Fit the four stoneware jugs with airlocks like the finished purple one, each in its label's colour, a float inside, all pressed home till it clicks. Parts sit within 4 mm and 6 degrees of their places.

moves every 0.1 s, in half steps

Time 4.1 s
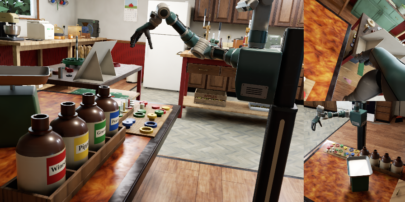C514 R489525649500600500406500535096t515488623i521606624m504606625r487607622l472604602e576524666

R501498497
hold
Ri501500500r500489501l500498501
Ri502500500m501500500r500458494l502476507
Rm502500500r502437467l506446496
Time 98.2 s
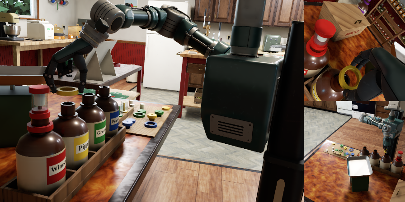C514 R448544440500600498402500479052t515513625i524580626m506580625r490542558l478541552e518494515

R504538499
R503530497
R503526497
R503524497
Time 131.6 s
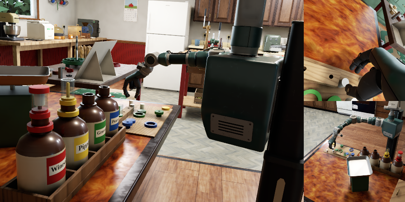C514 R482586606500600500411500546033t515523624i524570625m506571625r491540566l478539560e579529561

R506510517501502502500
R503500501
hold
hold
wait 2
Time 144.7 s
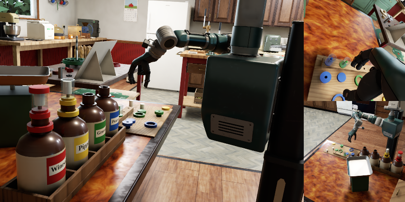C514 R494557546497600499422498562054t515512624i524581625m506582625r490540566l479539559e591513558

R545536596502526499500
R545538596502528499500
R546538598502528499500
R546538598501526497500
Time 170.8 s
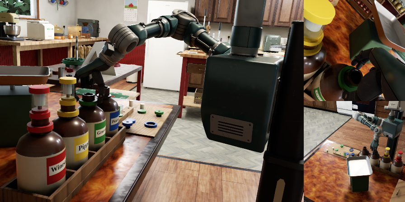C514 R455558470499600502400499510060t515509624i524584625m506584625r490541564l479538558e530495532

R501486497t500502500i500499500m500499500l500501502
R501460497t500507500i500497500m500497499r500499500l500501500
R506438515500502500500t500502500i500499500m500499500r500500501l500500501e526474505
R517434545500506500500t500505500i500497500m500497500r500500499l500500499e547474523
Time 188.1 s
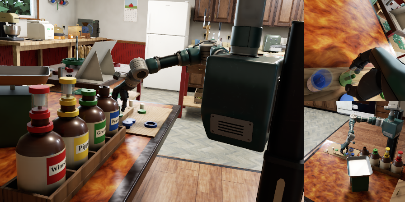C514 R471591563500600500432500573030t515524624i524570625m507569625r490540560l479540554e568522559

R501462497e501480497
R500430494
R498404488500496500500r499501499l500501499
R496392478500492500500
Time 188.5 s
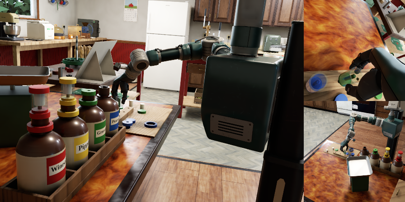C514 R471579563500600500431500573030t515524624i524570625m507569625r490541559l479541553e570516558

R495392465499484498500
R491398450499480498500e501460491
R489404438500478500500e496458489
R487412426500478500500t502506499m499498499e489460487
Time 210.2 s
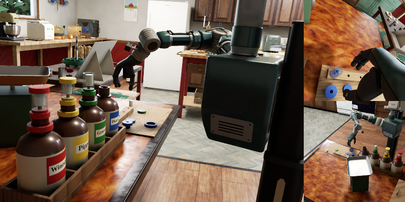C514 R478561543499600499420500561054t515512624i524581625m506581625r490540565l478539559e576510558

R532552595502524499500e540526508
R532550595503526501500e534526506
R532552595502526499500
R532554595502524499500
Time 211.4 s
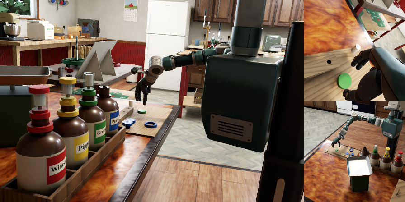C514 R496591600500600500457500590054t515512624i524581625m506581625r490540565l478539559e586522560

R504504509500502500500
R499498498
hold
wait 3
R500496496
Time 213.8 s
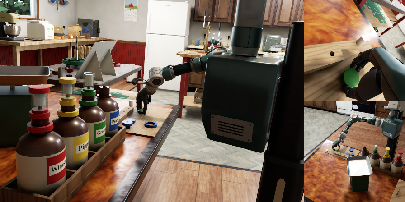C514 R497603601500600500458500591040t515519625i524574625m506573625r490540565l478539559e584527561

hold
Rt501507499i499496499m500496499r500500497
Rt500506500i499495500r500500497l501501498
Rl500501498
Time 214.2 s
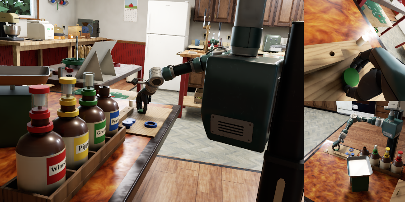C514 R497603601500600500458500591038t515520624i524574625m506573625r491540561l479540555e584527561

Rm500497500r500500497l500500498
R500486496t500507499r499501498l500500498
R500460494
R495432482500496500500e512474498
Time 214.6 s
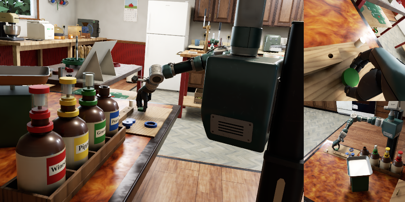C514 R497598601500600500458500591038t515520625i524574625m506573625r490540559l479540553e585526560

R490412463500490500500t501507499r500501499l500501499
R482406443500484500500
R478410427500482500500
R476418419499478498500r500501499
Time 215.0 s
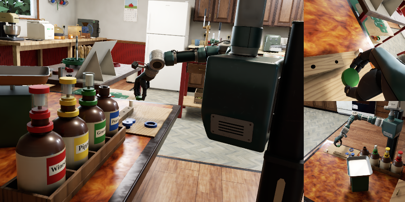C514 R493581589499600500448500585038t515520625i524574625m506573625r490541558l478541552e589521560

R473424414499478498500
R472428410500476500500
R471432406500478500500e488472496
R471436406500478500500e479468495
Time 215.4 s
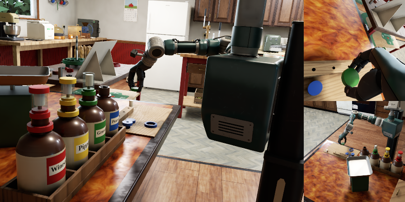C514 R488567571500600500435500576038t515520625i524574625m506573625r490542557l478541552e588516559

R470438404500478500500e476466494
R470442404500476500500
R468442401500476500500
R468444401499478498500
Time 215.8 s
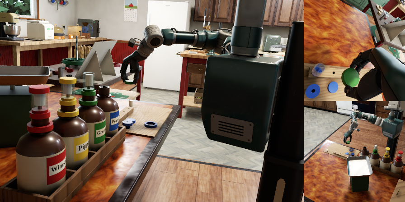C514 R482555552500600501424499565038t515520625i524574625m506573625r490542557l478541552e582509558

R468446399500478500500e459464488
R470448398500478500500e458462486
R470450398498476501500e455462483
R470450398498476501500
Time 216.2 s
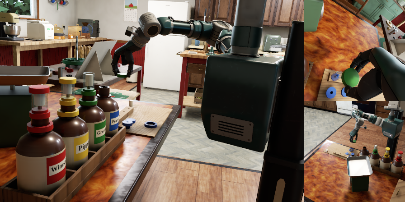C514 R475544532500600501414500551038t515520625i524574625m506573625r490542557l478541552e573502555

R468452399500478500500
R467454397500478500500
R466456395500478500500e445464469
R468458394498476501500e446464465
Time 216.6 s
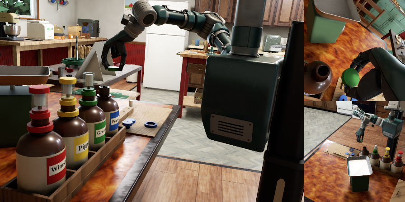C514 R469535511500600501407500537038t515520625i524574625m506573625r490542557l478541552e562494549

R468460394500476500500e443466462
R468462394500478500500e440470461
R466466393500478500500e439474457
R467468393498478501500e439478453
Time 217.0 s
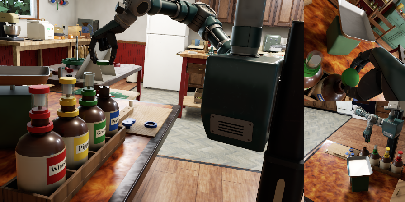C514 R462528490500600501402500522038t515520625i524574625m506573625r490542557l478541552e550487540

R467474393497478499500e440480450
R471478402498480501500
R476488419500486500500
R484494448500492500500
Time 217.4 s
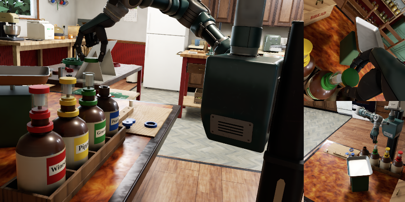C514 R457524471500600501401500510038t515520625i524574625m506573625r490542557l478541552e539484530

R493498475
hold
hold
hold
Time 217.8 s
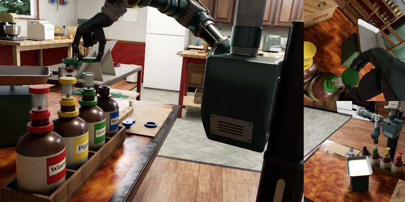C514 R456524470500600500400500510038t515520625i524574625m506573625r490542557l478541552e537483529

hold
R501502497
hold
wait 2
R500516496501500502500
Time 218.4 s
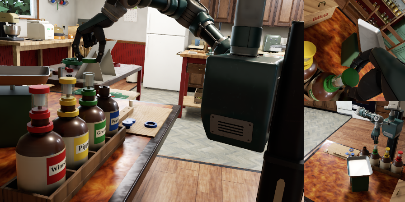C514 R456525470500600500400500510038t515520625i524574625m506573625r490542557l478541552e537484529

R499532496500500504500
R499540498
R499534498
R500526496e496506501
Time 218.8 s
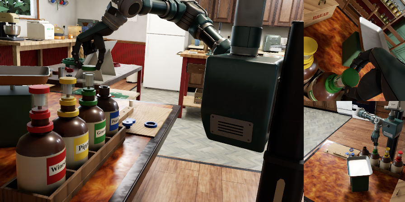C514 R456531470498600500400498510038t515520625i524574625m506573625r490542557l478541552e536486531

R500520496e498502501
R500514496
R501512497t500505499i500497499m500498499
Rt500502500i500499500m500499500
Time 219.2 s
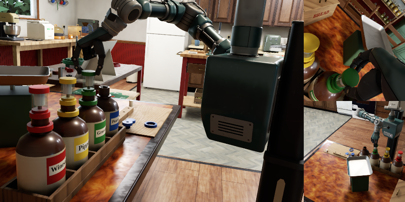C514 R456535470498600500400498510038t515520624i524573625m506573625r490542557l478541552e536487531

Rt500499500i500501500m500501500
Rt500499500i500502500m500502500
R501500497t500498500i500502500m500502500
Rt500498500i500503500m500503500
Rt500498500m500503500
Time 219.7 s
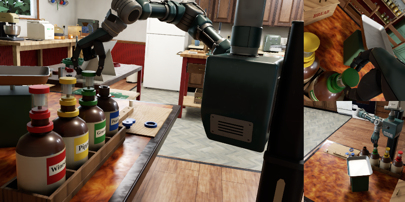C514 R456535470498600500400498510044t514517625i524577625m506576625r490542557l478541552e536487531

Ri500501500r500500502l500500503
R501498497r500497504l500499503
R501486497499500498500r500498506
R507472495l500500502
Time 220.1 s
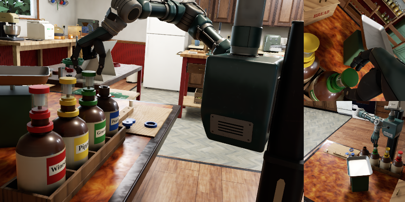C514 R456533470499600499400499510046t514516625i524577625m506578625r490540563l478540555e536487531

R526476494r500501503l500500502
R543488494502500499500r500500502
R539500496r500500502l500500502
R524504495
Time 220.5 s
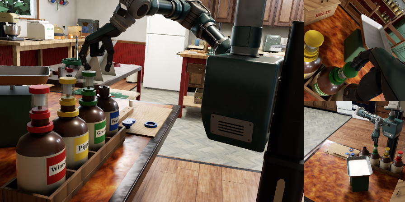C514 R463531470499600500400499510046t514516625i524577625m506578625r490540565l478540558e539485532

R509512496l501499502
R503518497
R501522497
R501530497
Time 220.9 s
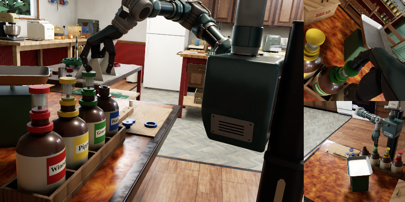C514 R463533470498600500401498510045t514516625i524577625m506577625r490540566l479539559e540485533

R501536497e494508502
R501542497e494510502
R501544497e492510501
Ri500502501m500502502
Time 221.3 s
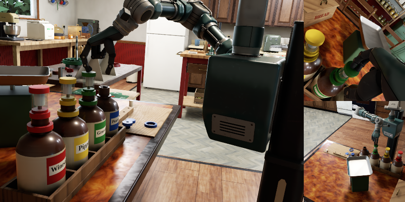C514 R463533470494600500401494510044t514516625i524576624m506576624r490540566l479539559e540485533

Ri500503502
Rm501503503
Rm501504503
R502528499i500504502
R502504499m501504503
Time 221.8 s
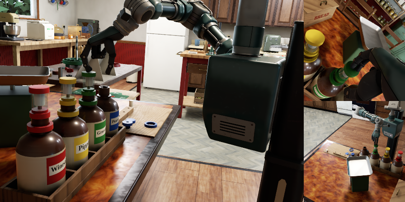C514 R463533470494600500401494510045t514516625i523576625m506576625r490540566l479539559e540485533

R509480512t501495500i500510501m501510502
R520460535501502491500t501489500i500517500m501517501
R536462561499508496500i500511499m500512499
R552492581499518498500i500502499m499503499e568508545
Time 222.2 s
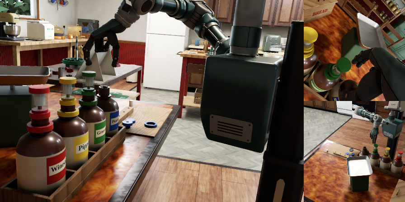C514 R466527476499600500401499512069t515507625i524591626m507591627r490540566l479539559e546485537

R556524590502524499500m499497499e574518549
R554542591502526499500e574526547
R551550588502526499500e569534546
R550554586500526500500e570538542
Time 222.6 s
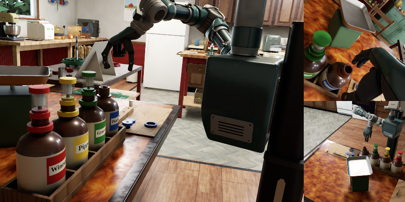C514 R477534495499600500404499529068t515505625i524589626m506589626r490540566l479539559e561490546

R549556584500526500500
R550560581502526499500
R548562580502526499500
R548564580502526499500
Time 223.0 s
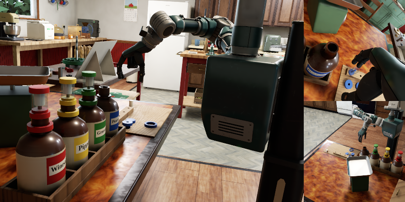C514 R487546513499600500411499546068t515505625i524589626m506589626r490540566l479539559e574499554

R547568578500528500500e565550520
R546570576500528500500e564550516
R543572573502526499500e556552513
R542574572502526499500e553554510
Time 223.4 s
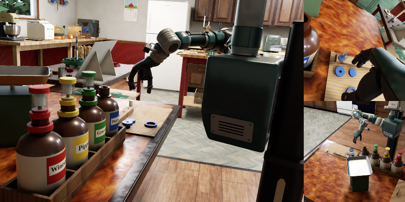C514 R496561529499600500421500562068t515505625i524589626m506589626r490540566l479539559e587509558

R542578570500526500500e553550505
R540582566500526500500e550544502
R537584563502526499500
R535588559502526499500
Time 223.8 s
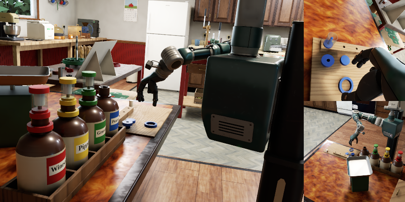C514 R504578544500600500434500575068t515505625i524589626m506589626r490540566l479539559e596519559

R529580549500522500500
R522568536500516500500
R513544523
R507520508
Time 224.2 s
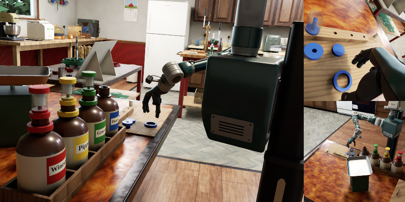C514 R508592552500600499443500582068t515505625i524589626m506589626r490540566l479539559e600524559

hold
hold
hold
hold
R499498498500502500500
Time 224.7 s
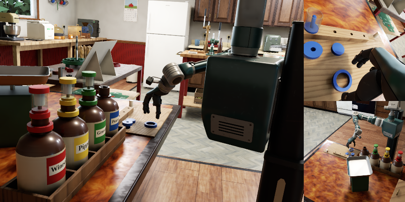C514 R509592553500600500443500582068t515505625i524589626m506589626r490540566l479539559e600525559

R499508498
R499526498t500505500i500498500m500497499r500500499l500500499
R501542497t500502500m500498500r500500501l500500501
R501546497t500502500i500499500m500499500r500501500l500500501
